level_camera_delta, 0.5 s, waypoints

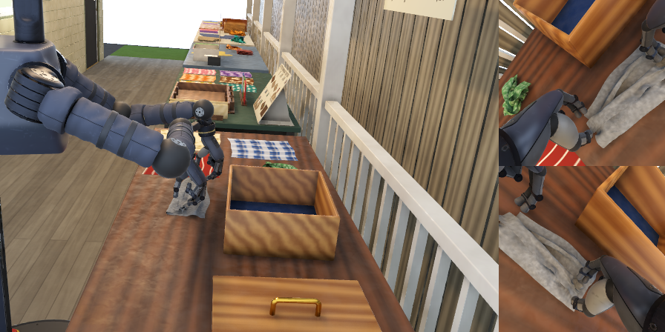R -156 640 1480, -41 91 -3, 91 42 5, 33, tips 15 23 124, 24 70 125, 6 71 125, -10 41 65, -22 40 58. L -114 632 1686, -41 91 9, -88 -42 21, 32, tips 15 -23 124, 24 -70 125, 6 -70 125, -10 -41 65, -21 -39 58. Base. Camera 686, 3 33 94, 100 -8 0

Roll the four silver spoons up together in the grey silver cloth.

R500465499501500481499t501501500i499500500m500500500r500499500l501499502 L500468502496500483499t500499501i500501500m500500500r500501502l500500502 B500500500
